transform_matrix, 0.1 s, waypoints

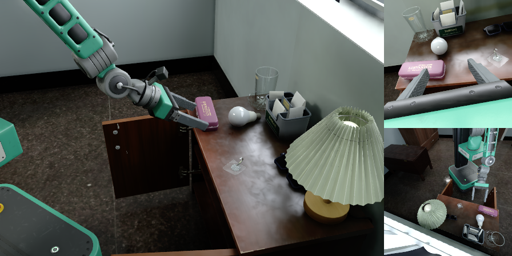R 590 -301 498, 64 -51 -57, -62 -78 0, 90. Camera -162 -774 1110, 67 44 -59, 54 -84 -1
matrix: 0.441 -0.625 0.644 0.590 -0.355 -0.781 -0.514 -0.301 0.824 -0.002 -0.566 0.498; gripper: 0.090

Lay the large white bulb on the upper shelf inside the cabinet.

matrix: 0.408 -0.653 0.638 0.649 -0.356 -0.757 -0.548 -0.321 0.841 -0.004 -0.542 0.498
